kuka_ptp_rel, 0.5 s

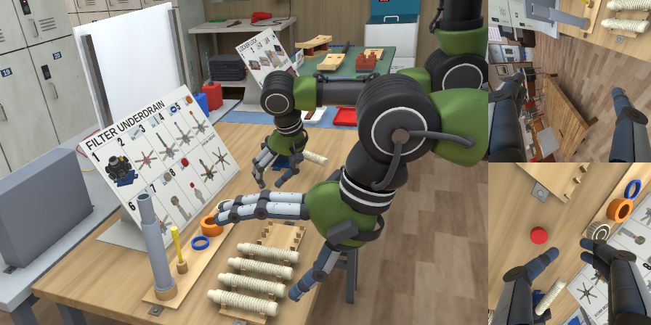R joints -3 -10 103 -17 -104 -27, 433 -229 87, 41 5 -91, 77 51 38, 31, tips 0 -25 146, 12 23 146, -12 24 146. L joints 1 -40 141 0 -84 -1, 355 225 246, 83 1 -56, -56 0 -83, 126, tips 0 75 145, 12 -74 147, -12 -74 147. Torso joints 754. Base. Camera 257 630 590, 24 -86 -45, -97 -22 -10

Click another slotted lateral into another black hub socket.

R: PTP_REL {A1 -22.84, A2 7.40, A3 -9.39, A4 -7.31, A5 -2.41, A6 -14.32}
R: GRIP(31.2)
